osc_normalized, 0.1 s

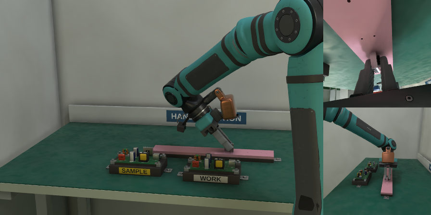R 435 339 40, 16 -64 -75, 97 24 0, 12. Camera -851 -83 491, 87 44 -24, 44 -90 -2

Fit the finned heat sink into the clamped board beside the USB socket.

[0.000, 0.000, 0.025, 0.000, 0.000, 0.000, 0.99]
